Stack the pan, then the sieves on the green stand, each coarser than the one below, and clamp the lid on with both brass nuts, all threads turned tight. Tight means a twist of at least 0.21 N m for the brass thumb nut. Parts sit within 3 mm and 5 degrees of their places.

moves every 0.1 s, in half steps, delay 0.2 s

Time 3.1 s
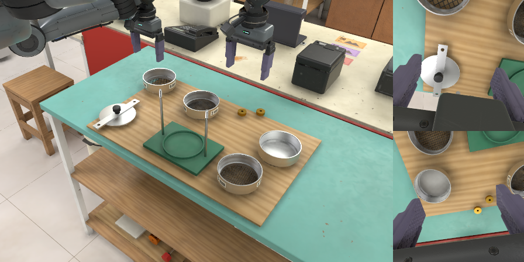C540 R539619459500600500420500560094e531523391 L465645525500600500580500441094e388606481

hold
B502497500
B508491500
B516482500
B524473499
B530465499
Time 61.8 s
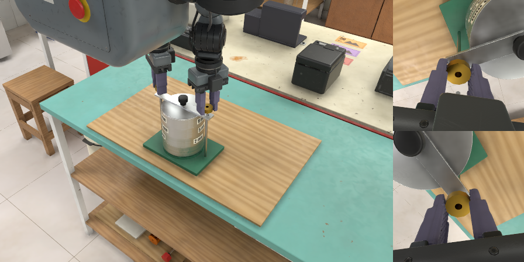C540 R514646450500600500587500549030e575534451 L479646475500600500538500407030e453550538

R500510500 L500508500
R500508500500506500500 L500508500500506500500
R500504500502540501500 L502504501500542500500
R500504500500578500500 L502504501500580500500
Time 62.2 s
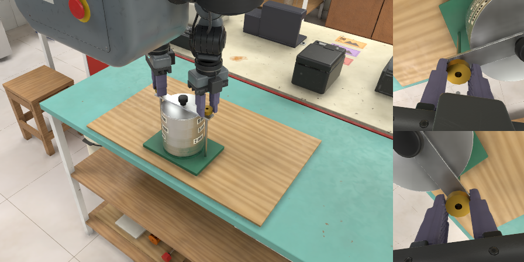C540 R514647450500600500588500548030e575536451 L479647475500600500536500407030e453551538

R500504500500594500500e509518492 L501504503500598500500e507486500
R500504500500596500500 L501504503500602500500
R500504500500598500500 L502504501500602500500
R500504500500598500500 L502504501500602500500e511486497
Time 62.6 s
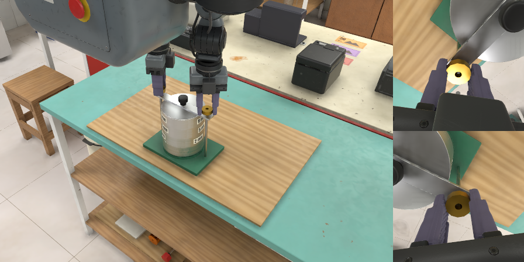C540 R514647450500600500599500486030e577539449 L479647475500600500470500405030e455548538

R500504500500598500500 L502504501500600500500
R500504500500598500500e507518492 L502504501500600500500e512482495
R500504500500598500500 L502504501500602500500
R500504500500598500500 L502504501500602500500
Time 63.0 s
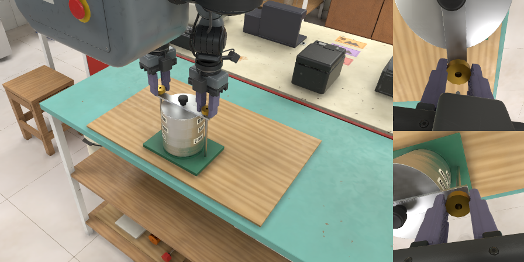C540 R514647450500600500564500423030e579543446 L479647476500600500413500451030e457544537

R500504500500598500500 L502504501500602500500e513484494
R500504500500596500500e502518492 L502504501500602500500
R500504500500596500500 L503504499500602500500
R500504500500598500500 L503504499500602500500
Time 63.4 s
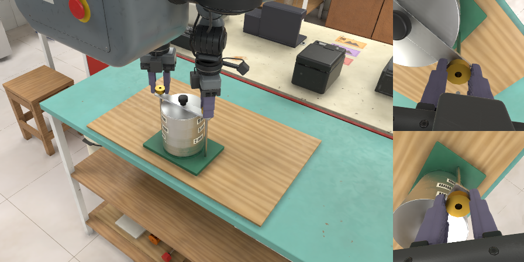C540 R514647450500600500497500400030e580547444 L479647476500600500403500525030e459540536

R500504500500598500500e501516494 L503504499500600500500e515480490
R500504500500598500500 L501504498500600500500
R500504500500598500500 L501504498500602500500
R500504500500598500500e494494506 L501504498500602500500
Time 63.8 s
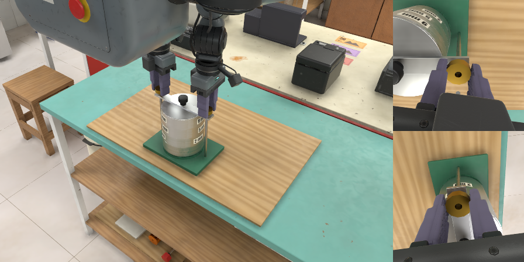C540 R514647450500600500431500428030e581550442 L480647475500600500447500585030e462536535

R500504500500598500500e494484510 L501504498500602500500
R500504500500590500510 L500506500500596500510e499508502
R500504500500556500509 L500506500500560500509
R500504500500522500500
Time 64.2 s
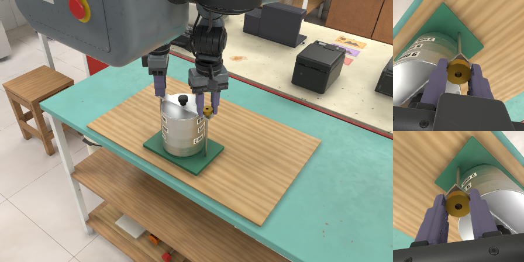C540 R514647450500600500401500490030e581550443 L480647475500600500519500598030e464534534

L500506500500504500500
hold
hold
R502500501500492500500 L502498501500492500500
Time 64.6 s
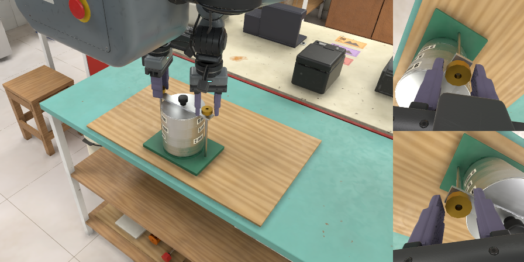C540 R514648450500600500400500499039e581550442 L480648475500600500528500596039e464536534

R502500501500454500500 L500498500500454500500
R500500500500412500500 L500500500500412500500
R497500501500394500500e492480514 L500500500500394500500
R500500500500390500500 L500500500500390500500
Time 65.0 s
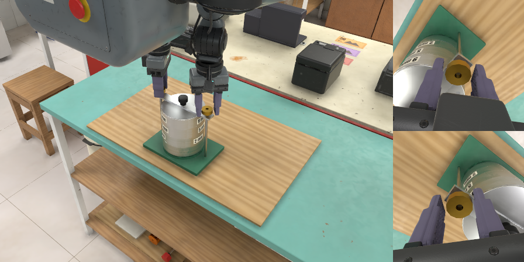C540 R514648450500600500406500466039e581549443 L480648475500600500494500600039e462538535

R500498500500390500500 L500500500500390500500
R501498498500390500500 L500500500500390500500e488518505
R500500500500390500500 L500500500502392501500
R500500500500390500500e489474515 L500500500502390501500
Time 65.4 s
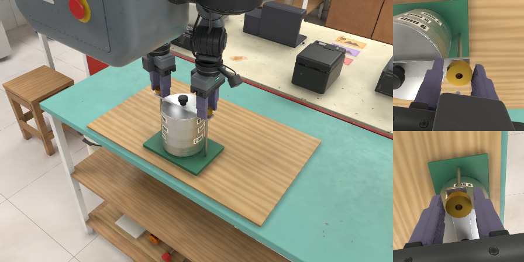C540 R514648450500600500462500407039e580545445 L480648475500600500422500563039e459542537

R500500500500390500500 L500500500500390500500
R501500503500392500500 L499500502500390500500
R500500500500392500500 L498500499500390500500e490518501
R500498500500390500500 L500500500500392500500
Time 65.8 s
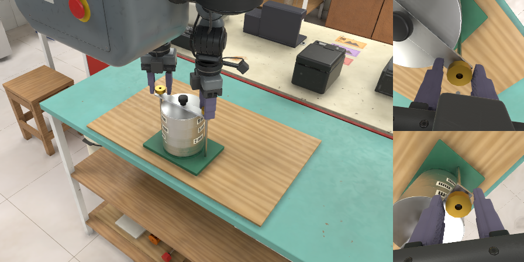C540 R514648450500600500543500410039e577540448 L480648475500600500401500484039e456547537

R500498500500390500500e488476514 L500500500500392500500e490516501
R500500500500390500500 L499498502500390500500
R500500500500390500500 L500500500500390500500e493512500
R500500500500392500500 L500500500500390500500
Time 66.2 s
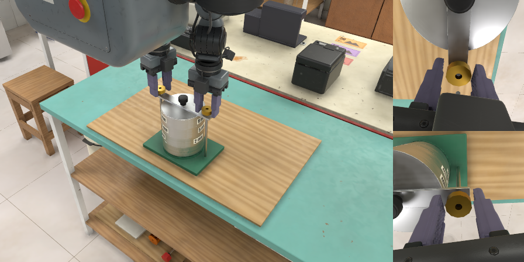C540 R514647450500600500596500472039e575536451 L480647475500600500445500416039e453550538

R500498500500390500500 L500500500500390500500e505492499
R500498500500398500500e504500498 L498500499500398500500e510486499
R500500500500436500500 L500498500500436500500
hold
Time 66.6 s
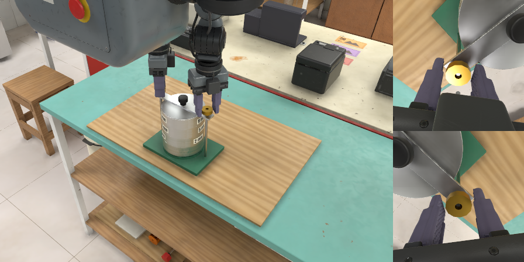C540 R514647450501600500587499550039e573533452 L479647475500600500523500403039e454550538

hold
R502500501500500500461 L500500500500500500461
hold
hold
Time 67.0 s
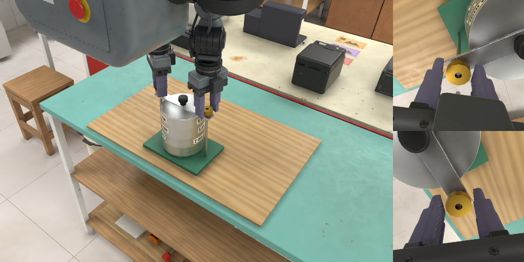C540 R514647450500600500581500558039e573534452 L479647475500600500533500405039e453550538

hold
hold
hold
R500500500500508500500 L502500501500508500500
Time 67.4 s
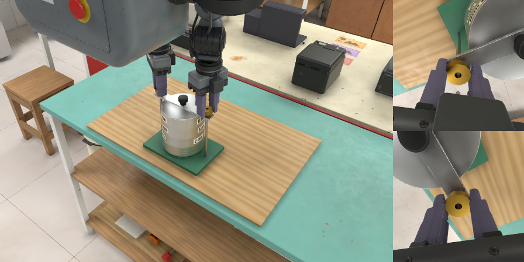C540 R514647450500600500581500558031e574534452 L479647475500600500532500405031e453550538

R500500500500546500500 L502500501500546500500
R500500500500588500500 L502500501500588500500
R500500500500606500500 L502502501500606500500e514480496
R500500500500610500500 L502502501500610500500
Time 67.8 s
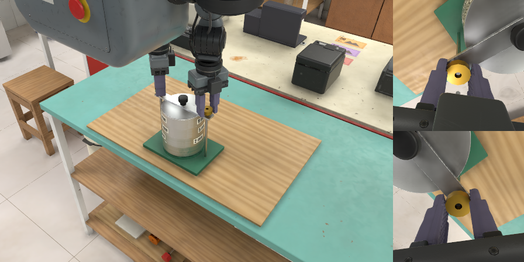C540 R514647450500600500596500527031e575536451 L479647475500600500499500400030e454549538

R500500500500610500500 L502502501500610500500
R500500500500610500500e510518490 L502502501500610500500e514480496
R500500500500610500500 L502502501500610500500
R500500500500610500500 L500502500500610500500
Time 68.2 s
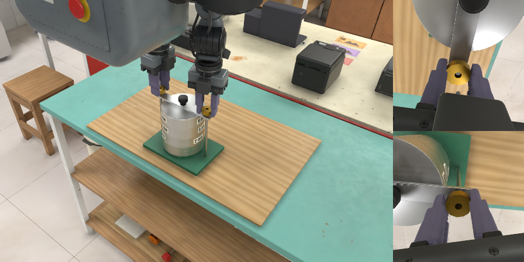C540 R514647450500600500585500447031e578541448 L479647475500600500425500434030e457544537

R500500500500610500500e509520489 L500502500500610500500
R500500500500608500500 L500502500500610500500
R500500500501610498500 L500502500500610500500e516480493
R500500500500610500500 L500500500500608500500
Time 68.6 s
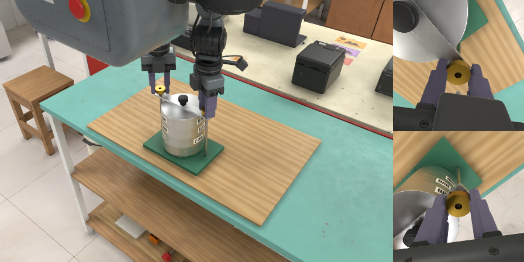C540 R514647450500600500518500402031e580545445 L479647475500600500401500511030e460541536

R500500500500610500500e505516491 L500500500500610500500
R500500500500610500500 L500502500500610500500
R500500500500610500500 L500502500500610500500e519478490
R500500500500610500500 L500502500500610500500
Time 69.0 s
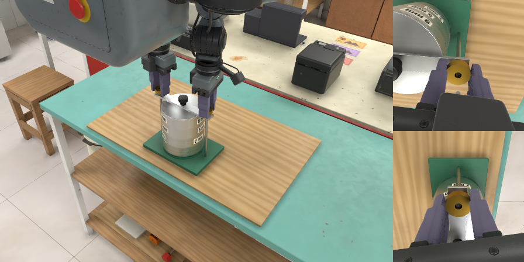C540 R514647450500600500439500421030e581549443 L479647475500600500441500581030e463537535

R500500500500610500500e504512493 L500502500500610500500e499502502
R500500500500602500510e501502498 L500502500500602500510
R500500500500564500509e501492503 L500500500500564500509
Le496506502
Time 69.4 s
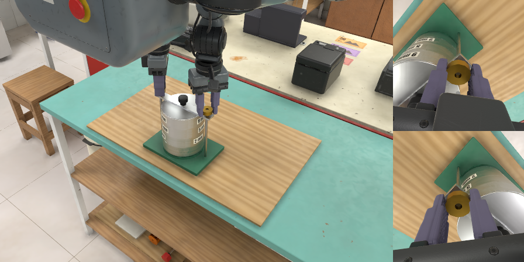C540 R514647450500600499401500489030e581552442 L479647475500600500518500598030e464534534

hold
L500500500500500500500
hold
hold
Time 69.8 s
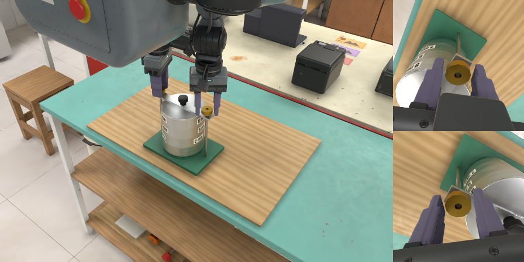C540 R514647450500600500400500499039e581551442 L480647475500600500528500596039e464535534

hold
R500500500500454500500 L500500500500454500500
R500500500500408500500 L500500500500408500500e491514508
R500500500500392500500 L500500500500392500500
R500500500500390500500e493480512 L500500500500390500500
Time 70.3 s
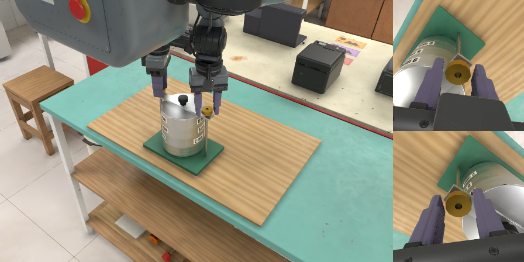C540 R514647450500600500406500466039e581550443 L479647475500600500494500600039e462537535

R500500500500390500500 L500502500500390500500
R500500500500390500500 L500500500500390500500e488518505
R500500500500390500500 L500500500500390500500
R500500500500390500500e494480510 L500500500500390500500
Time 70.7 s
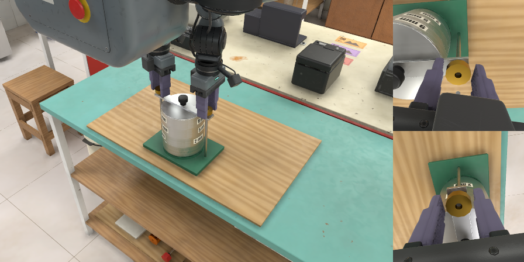C540 R514647450500600500462500407039e580546445 L479647475500600500422500563039e459541536

R500500500500390500500 L500500500500390500500
R502500501500392500500e491476511 L500500500500390500500e489516503
R500500500500392500500 L500502500500390500500
R500500500500390500500 L500500500500390500500
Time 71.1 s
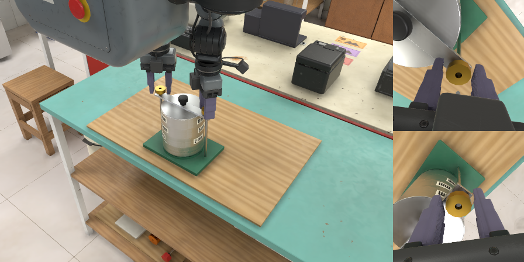C540 R514647450500600500543500410039e578541448 L479647475500600500401500484039e456545537

R500500500500390500500 L500500500500392500500e493514500
R500500500500390500500 L500500500500392500500
R500498500500390500500e487476511 L502500501500390500500
R500498500500390500500 L500500500500390500500
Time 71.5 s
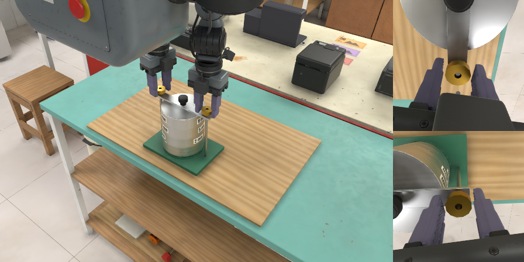C540 R514647450500600500596500472039e576538450 L480647475500600500445500417039e454549538

R500500500500390500500 L500500500500390500500
R500500500498398499500e486478513 L500500500500398500500e496512500
R500500500500438500500 L500500500500436500500
R500500500500478500500 L500500500
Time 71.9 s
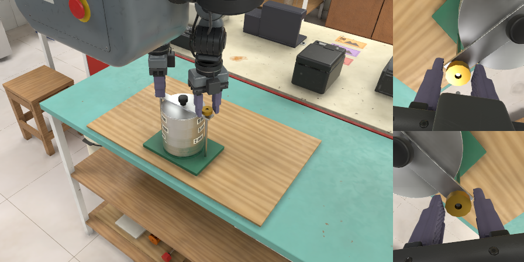C540 R514647450501600500587500550039e573533453 L479647475500600500523500403039e452553538

hold
R500500500500500500461 L500500500500500500461
hold
R500500500
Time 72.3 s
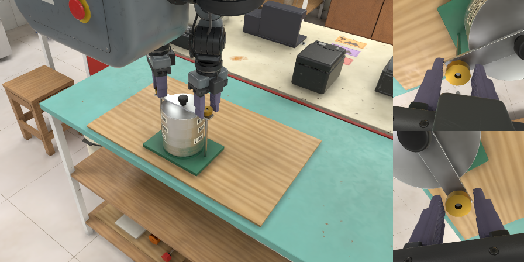C540 R514647450501600500581499559039e572532453 L479647475500600500533500405039e452553538

hold
hold
hold
R500500500500508500500 L500500500500508500500
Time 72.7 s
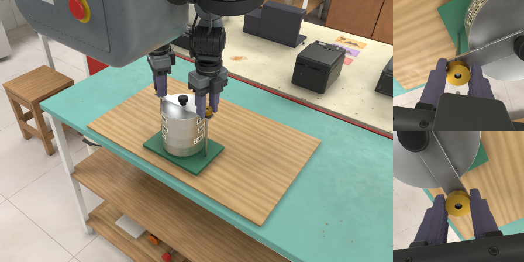C540 R514647450501600500581499558031e572532453 L480647475500600500532500405031e452553538

R500500500500546500500 L500500500500546500500
R500500500500588500500e511516493 L500500500500588500500
R500500500500606500500 L500500500500606500500
R500500500500610500500 L500500500502610501500
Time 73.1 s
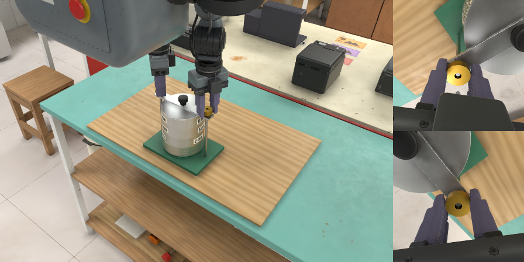C540 R514647450501600500596499527031e574534452 L480647475500600500498500400031e452552538

R500500500500610500500e514518487 L500500500502610501500e516484500
R502500501502610501500 L499500502500610500500
R502500501500610500500 L499500502500610500500e514478496
R502500501500610500500 L499500502502610501500
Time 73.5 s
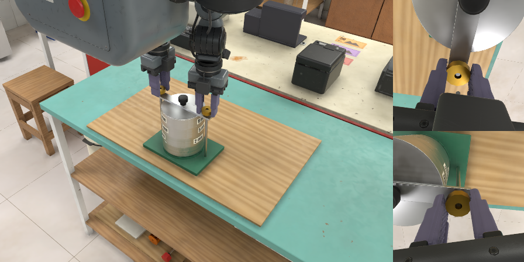C540 R514647450500600500585500447031e576539449 L479647475500600500425500434031e454549538

R502500501500610500500e509518489 L499500502502610501500
R502500501500610500500 L501500503500610500500
R502500501500610500500 L501500503500610500500
R502500501500610500500e506518490 L501500503502610501500e517478494
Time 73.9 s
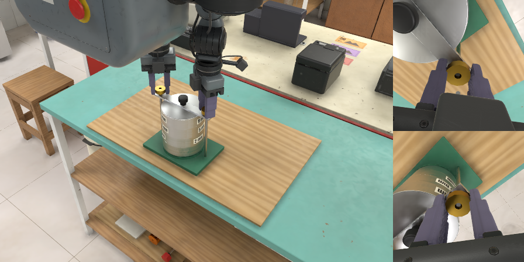C540 R514647450500600500518500402031e579543447 L479647475500600500401500511031e457544537

R502500501501610498500 L502500501501610498500
R502500501500610500500 L502500501501610498500
R500500500500610500500e505516491 L502500501500610500500e517476491
R500500500501610498500 L502500501500610500500
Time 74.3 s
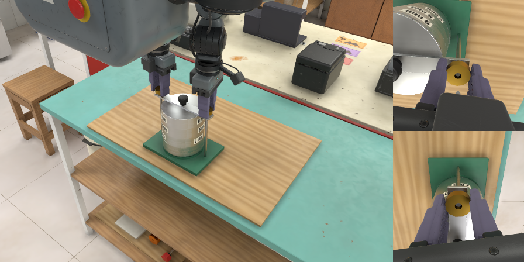C540 R514647450500600500439500421031e580548444 L479648475500600500441500581031e460540536

R500500500500608500500 L502500501501610498500
R500500500500602500510 L502500501501602498510
R500500500501564498508e503506499 L502500501500564500508
L502500501500522500500
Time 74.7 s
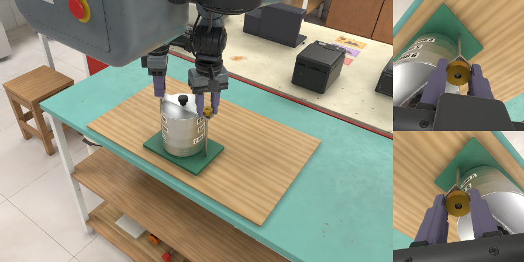C540 R514648450500600500401500489031e581552442 L479648475500600500518500598031e463536534

R500500500500502500500
hold
hold
R500500500500492500500 L498500499500492500500
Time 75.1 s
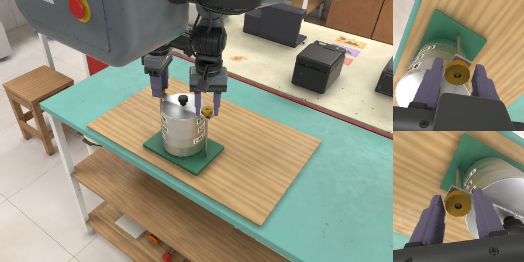C540 R514648450500600500400500499039e581551442 L480648475500600500528500596039e463536534

R500500500500454500500 L500500500500454500500e499502502
R500500500500412500500 L500500500500412500500
R500500500500394500500 L500500500500394500500
R500500500500392500500e494482510 L500500500500390500500
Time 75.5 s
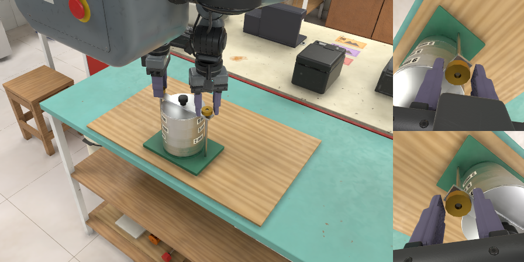C540 R514648450500600500406500465039e581550443 L479648475500600500494500600039e462537535

R500500500500390500500 L501500498500390500500
R502500501500390500500e494480510 L500500500500390500500e489516503
R500500500500390500500 L500500500500390500500
R500500500500390500500e490478513 L500500500500392500500
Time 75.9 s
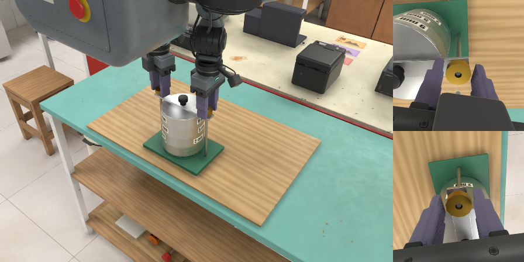C540 R514648450500600500462500407039e580546445 L479648475500600500422500562039e459541536

R498500499500390500500 L500500500500392500500
R500500500500390500500 L500500500502390501500
R502498501500390500500e491478511 L500500500502390501500e495514501
R500500500500392500500 L500500500500390500500
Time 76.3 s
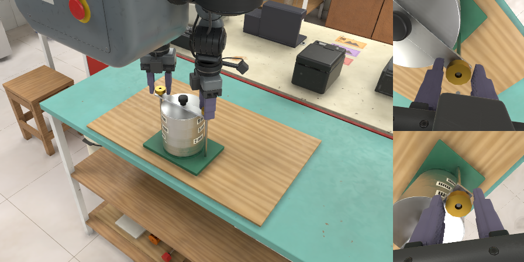C540 R514648450500600500544500410039e578542447 L479647475500600500401500485039e456546537

R500500500500392500500 L500500500500390500500
R500500500500390500500e490476513 L498502499500390500500
R501500498500390500500 L502500501500390500500
R500500500500390500500 L500500500500390500500e493514500
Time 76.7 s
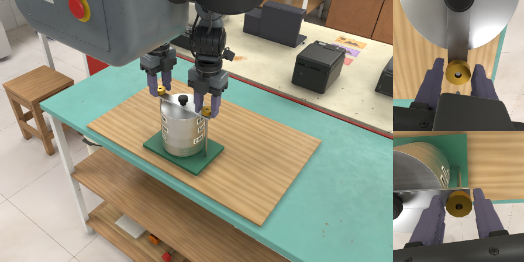C540 R514648450500600500596500471039e576537450 L479648475500600500445500416039e454550538

R500500500500390500500 L500500500500390500500
R500498500500398500500 L501500498500398500500
R500500500500438500500 L500500500500438500500
R500500500500478500500e493490505 L500500500500478500500
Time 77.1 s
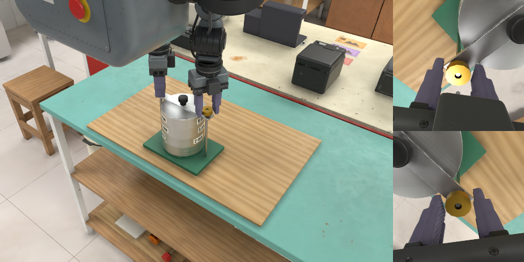C540 R514648450500600500587500550039e573533452 L479648475500600500523500403039e452553538

Le503496499
R500500500500500500461 L500500500500500500461
R502500501
hold
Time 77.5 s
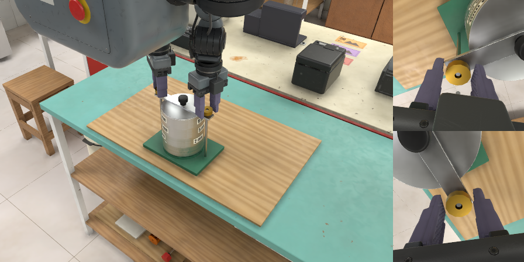C540 R514647450500600500581499558039e572532453 L480647475500600500533500406039e452553538

hold
hold
hold
hold
